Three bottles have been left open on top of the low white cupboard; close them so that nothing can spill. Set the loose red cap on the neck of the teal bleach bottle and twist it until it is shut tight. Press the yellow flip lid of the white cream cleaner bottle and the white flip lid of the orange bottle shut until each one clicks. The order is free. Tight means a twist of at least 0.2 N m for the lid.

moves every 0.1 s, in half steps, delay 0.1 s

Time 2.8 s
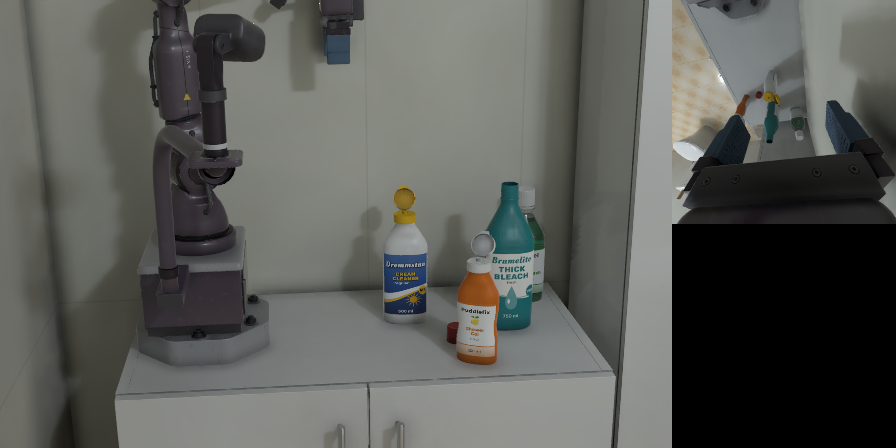C517 R496561688500600500494500600094e430524653

hold
R513502492
R532504482
R541516474500502500500
R541534474
R541556476500502500500
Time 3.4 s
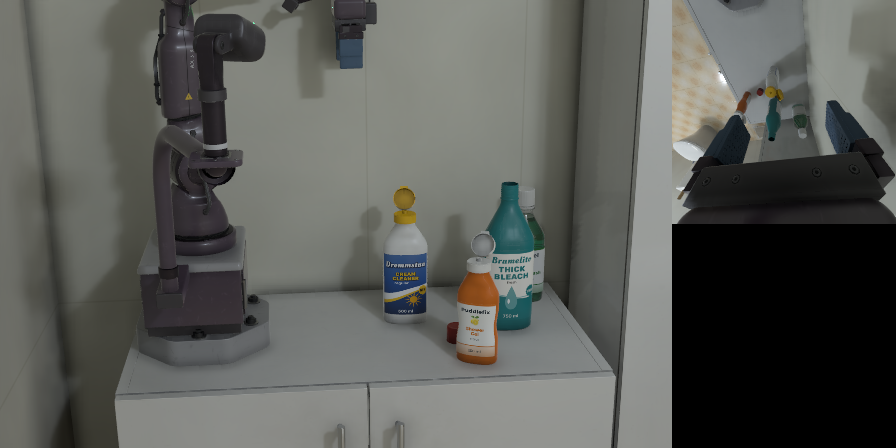C517 R502564684500600500494500600094e433524654

R541578476500504500500
R539594476500506500500
R537598477500506500500
R537598477500504498500
R537598477500504498500
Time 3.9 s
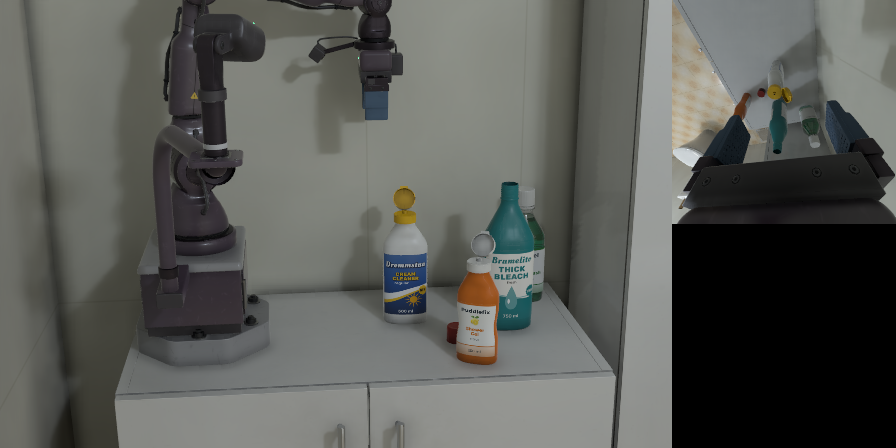C517 R513586678500600500498500600094e441525656

R539594476500504500500
R541590476500504500500
R535576479
R526554484500502498500
R517530490
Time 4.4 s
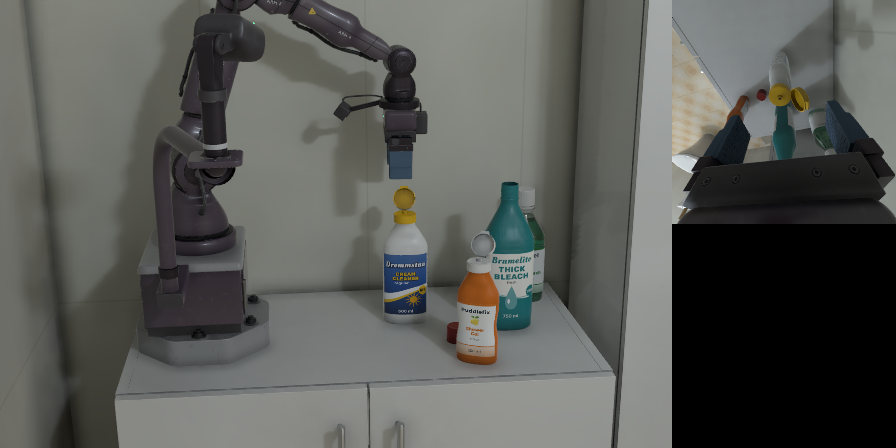C517 R523610672500600500501500600094e455527660

hold
hold
R500500502500500500500
hold
hold
R500500500
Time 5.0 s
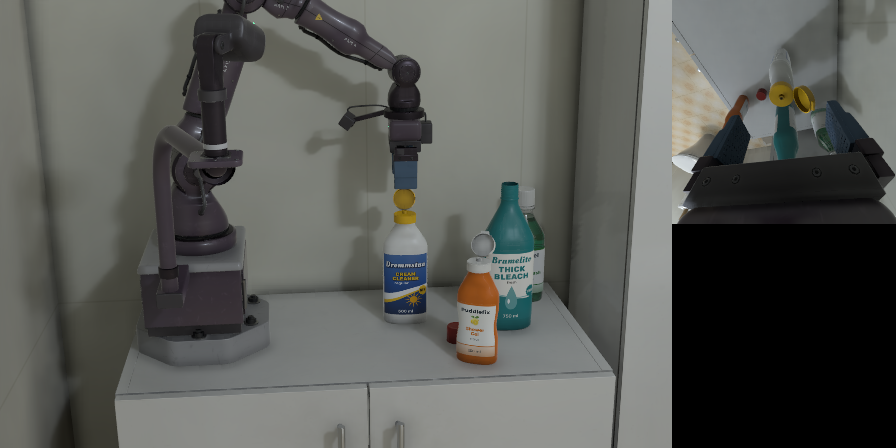C517 R524612671500600500502500600094e458528661

R500512502
R502526502500502500500
R500538502
R500542502
R500538500
R500528498
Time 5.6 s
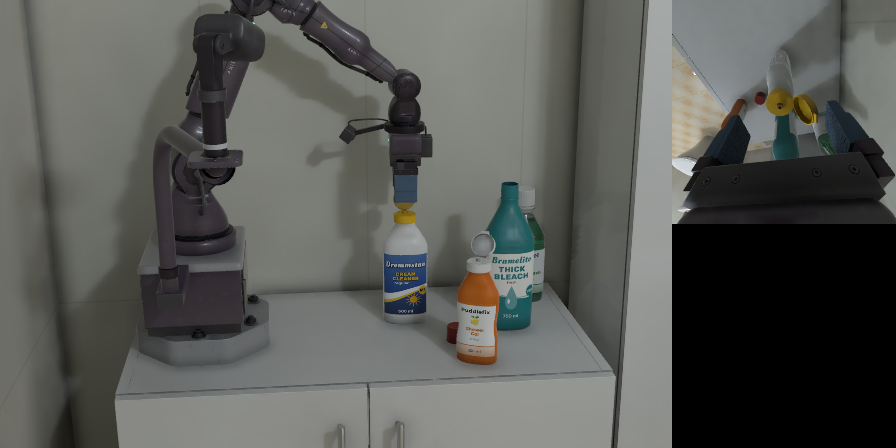C517 R524620671500600500503500600094e462530662

R499510494
R501494490
R500484486
R500482482500500500496
R500484482
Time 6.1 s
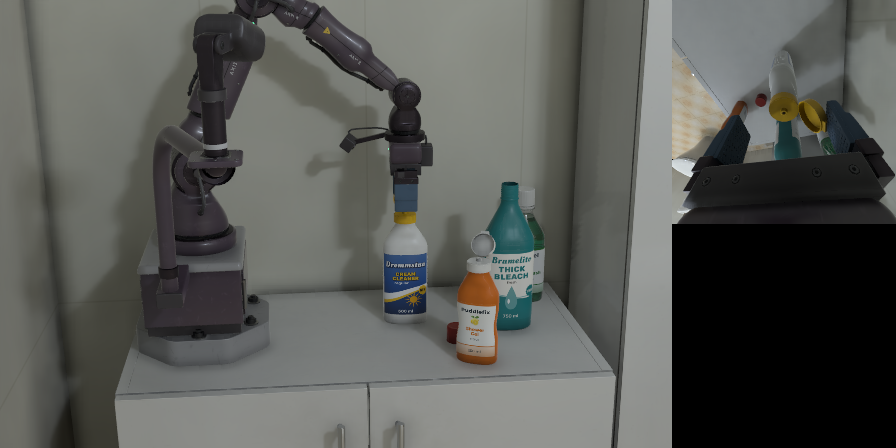C517 R524622669500600500503500600094e463530661

R500488484500500500484
R501494490
R499500494500500500476
R500504498
R500508498500500500477
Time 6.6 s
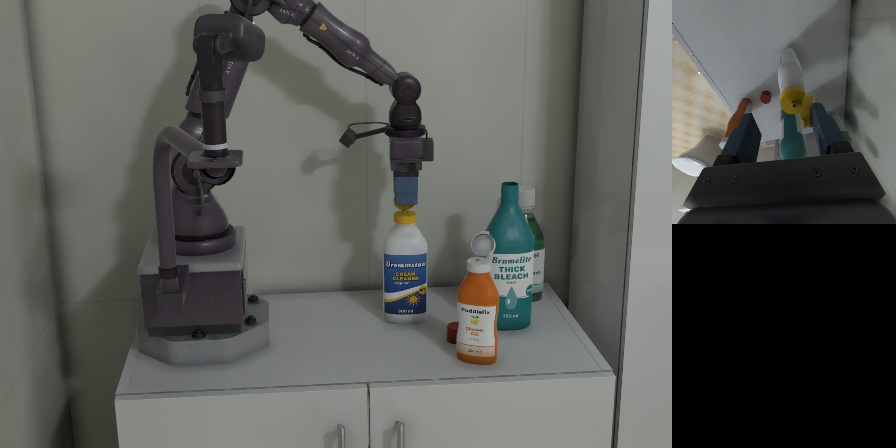C517 R524619666500600500503500600053e461529660

R500514498
R500518498500500500491
R499518496
R499516494
R499514496
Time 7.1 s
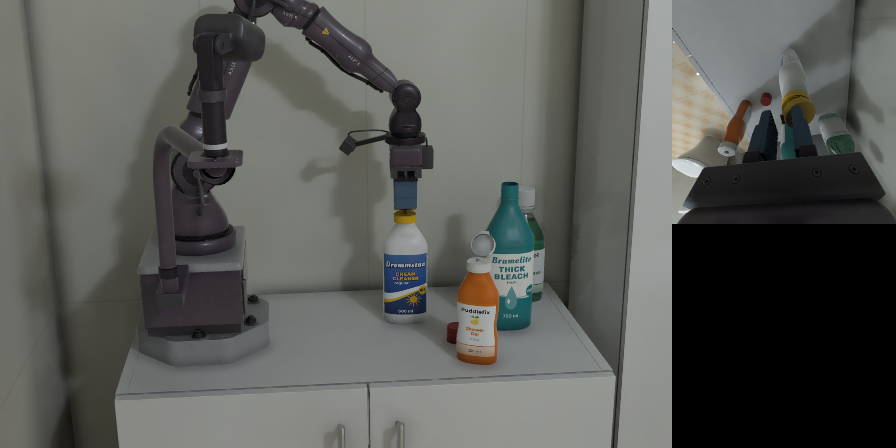C517 R524623665500600500503500600021e463530660

R500512498
R500514500
R500518500
R500520500
R500522500
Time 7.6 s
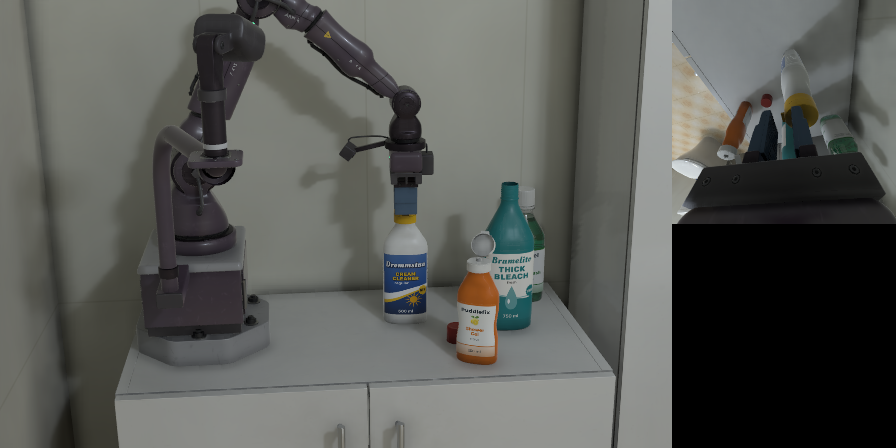C517 R524625665500600501503499600021e464531660

R500524502
hold
hold
R498524500
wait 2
R498510500
R500496500
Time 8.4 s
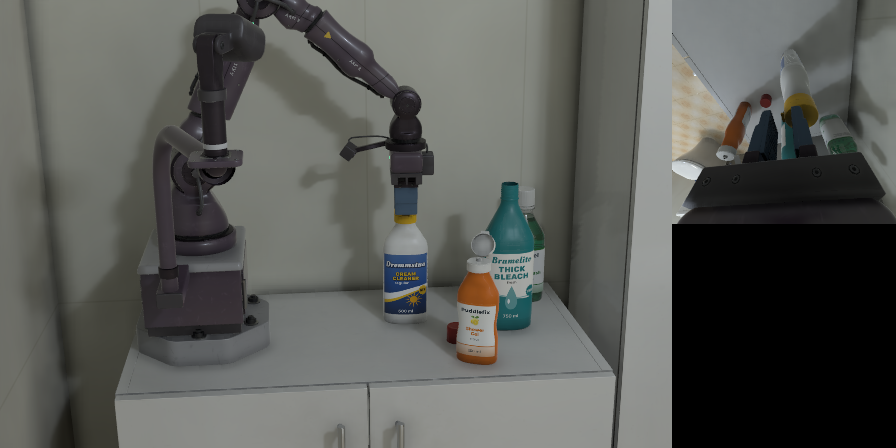C517 R524625665500600501503499600021e464531660

R505482493498502500500
R512470484498504500510
R524470466498508500500
R537476448500512500540
R549486433500516500535
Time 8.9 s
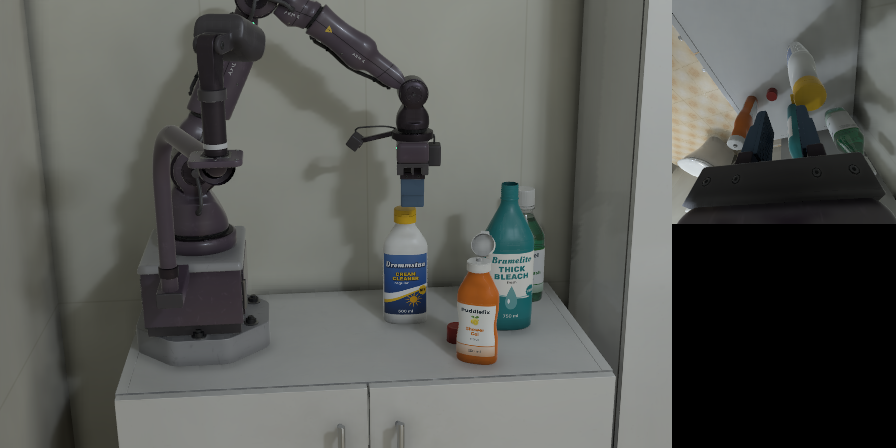C517 R528619659500600500507500600041e464530659

R556496424500520500540
R559504417500522498528
R559510417500522498500
R558508419500520500500
R552506426500518500500
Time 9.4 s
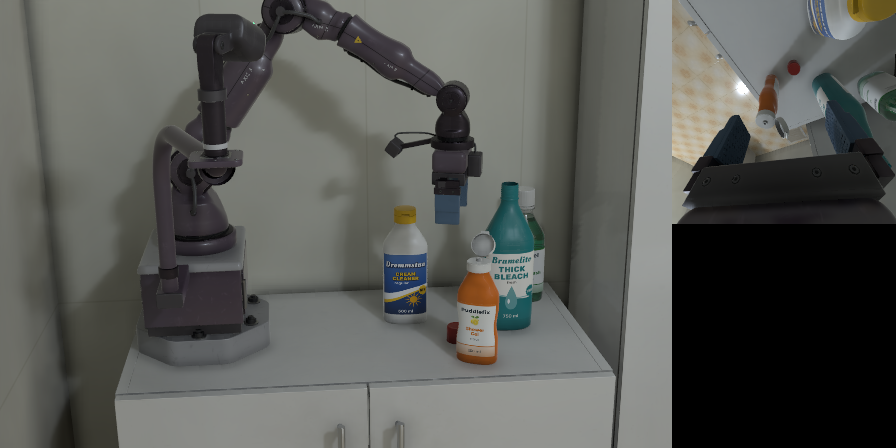C517 R543619638500600500525500597094e476537654

R540502442500512498500
R529502460498506498500
R515500480
hold
R500500500500500500500
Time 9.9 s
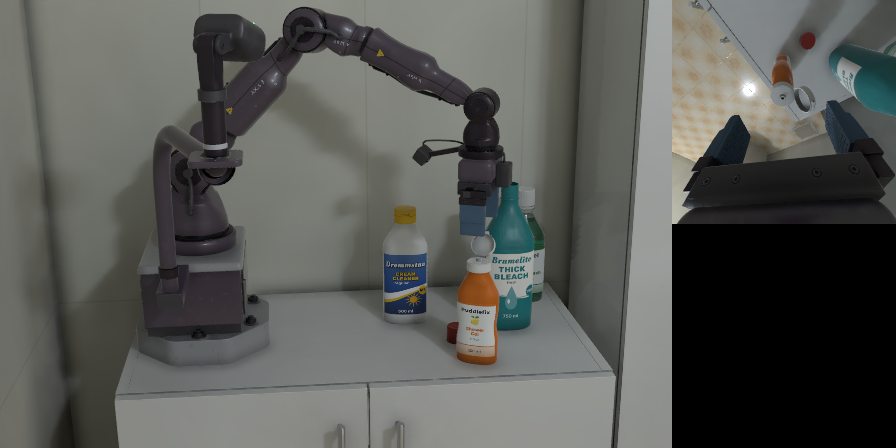C517 R551620627500600500533500594094e485544649

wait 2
R502514502500502500500
R504528501500504500500
R502538502
R502540502
R500538500
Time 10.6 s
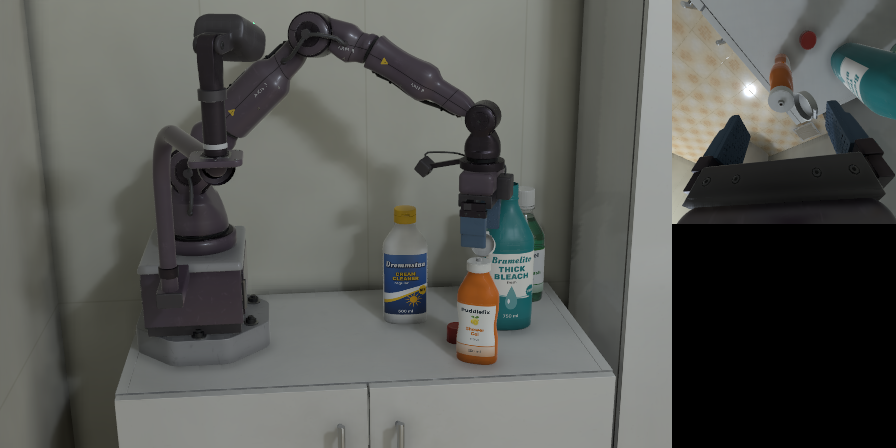C517 R552626627500600500535500594094e487545649

R500530498
R497512494
R497492490
R494482487
R494482483500500500496
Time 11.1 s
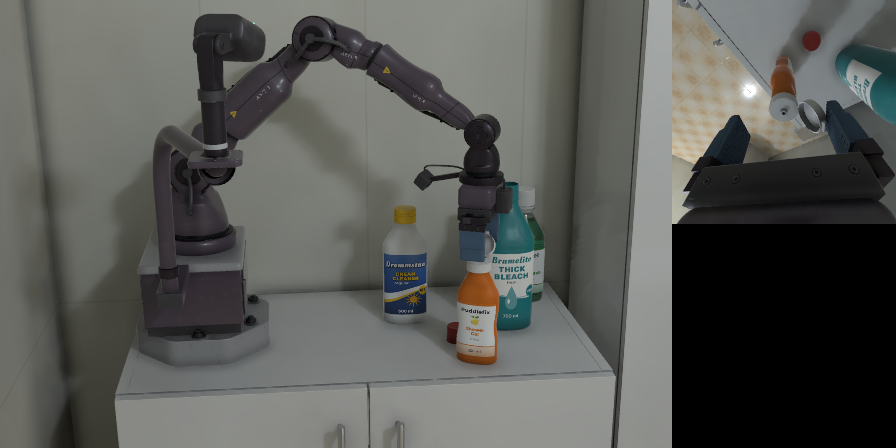C517 R551629626500600500535500594094e488547648

R494486483
R496488486500500500484
R497492490
R497498494500500500477
R499504496
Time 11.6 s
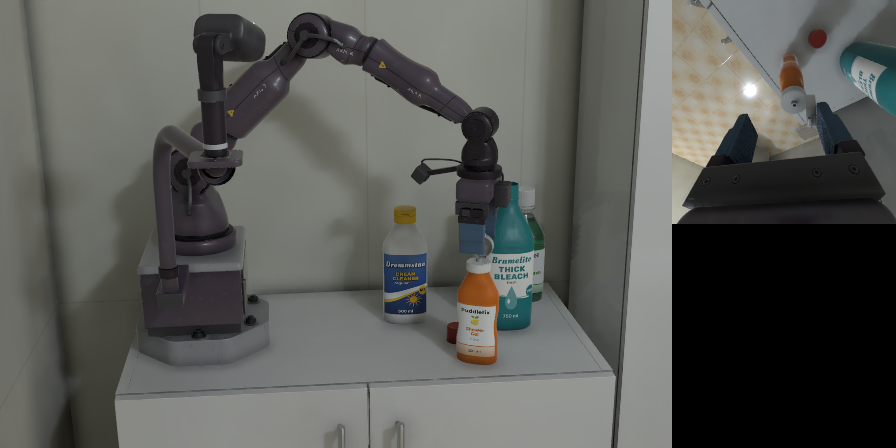C517 R550626622500600500534500594064e487546647

R500510498500500500477
R500514498
R500516498500500500491
R497518496
R497518496
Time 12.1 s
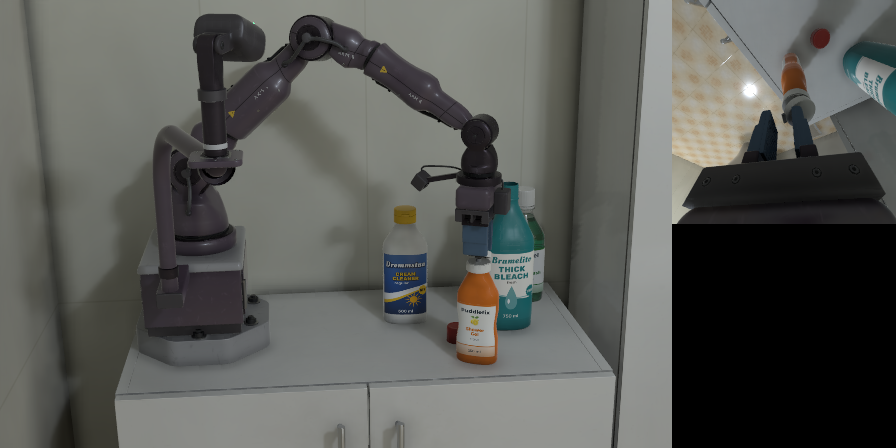C517 R550629622500600500534500594021e487547646

R497516496
R500514498
R500516500
R500522500
R500526500
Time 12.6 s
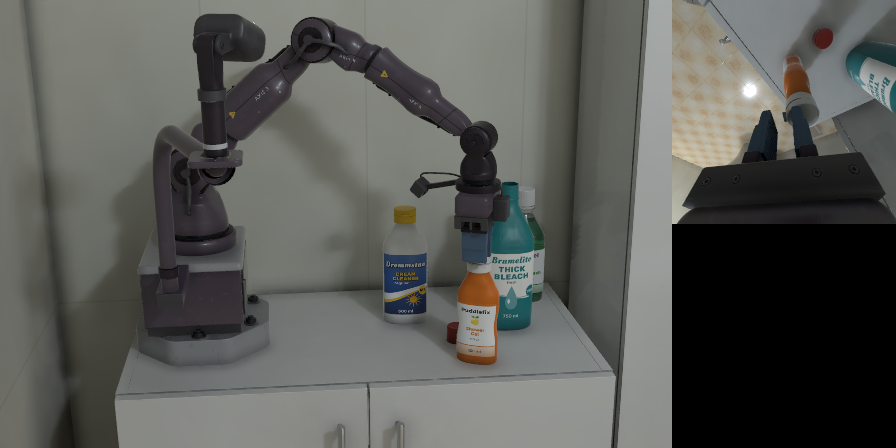C517 R550632621500600500534500594021e488547646

R500530500
R498528502
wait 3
R498512502
R498494502
R501460504498490500500
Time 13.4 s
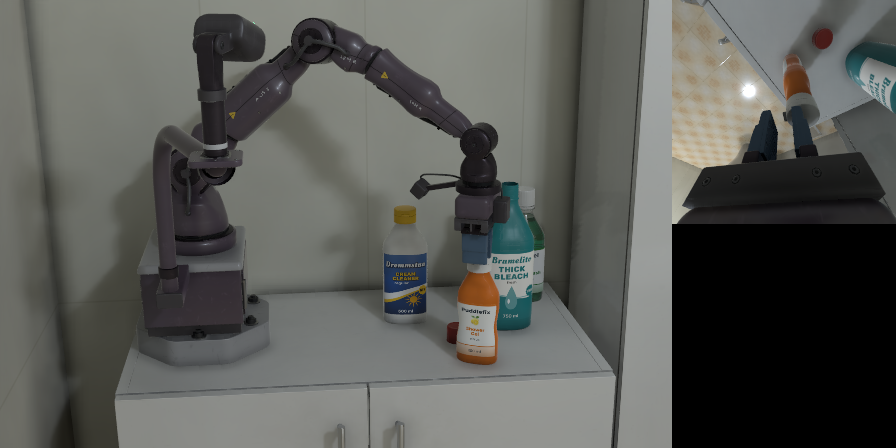C517 R550632621500600501534499594021e488548645

R501426506498478500506
R498416516500470500500
R496424527500466500510
R493444537500468500500
R490468546500470500517
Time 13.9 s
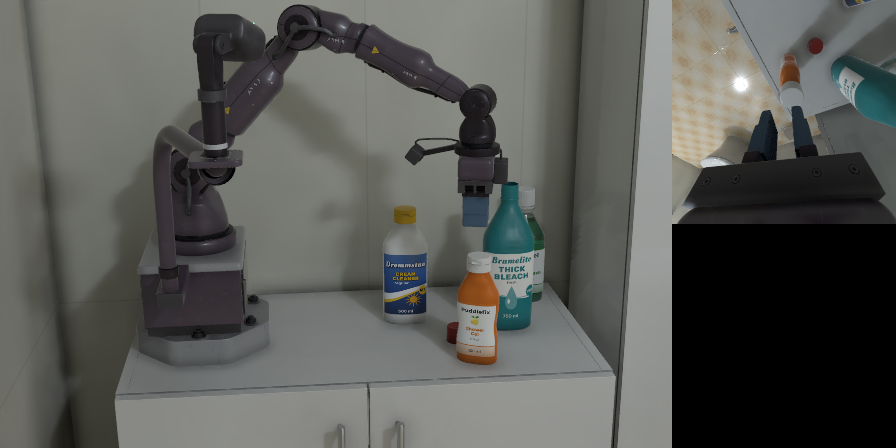C517 R549616624500600500515500599021e482542647

R489494554500468500500
R490514560500464500508
R490536562500458500500
R490552558500454500507
R490566546500454500500
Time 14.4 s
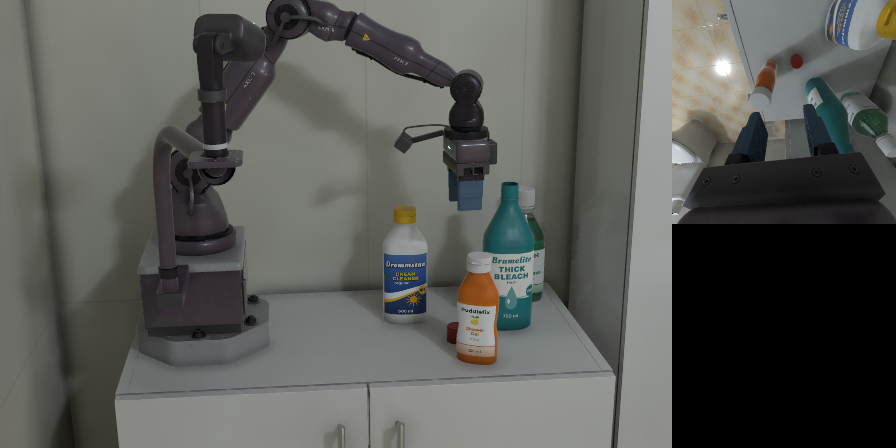C517 R546616639500600500482500598046e478538651

R494574531500452500507
R496586517500448500500
R499596508500446500500
R499604504500444500500
R498608502500444500500
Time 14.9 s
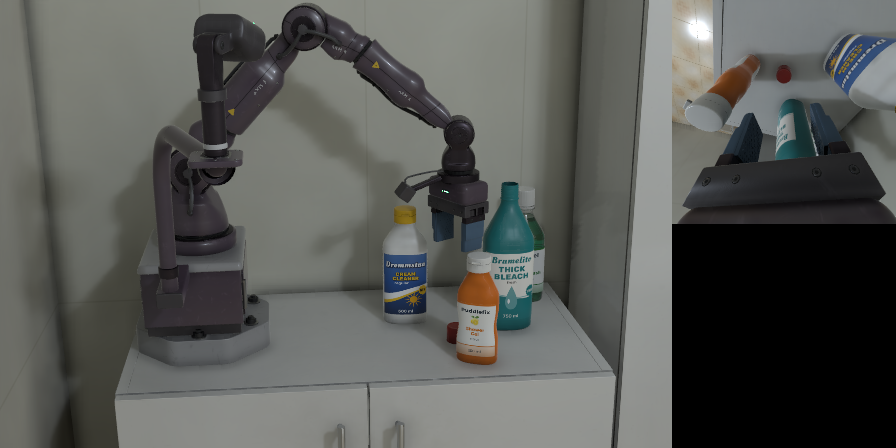C517 R545637647500600500439500579060e485544651

R498608500500450500500
R500602500500458500500
R500580500500472500500
R500556500500484500500
R502528500500492498500
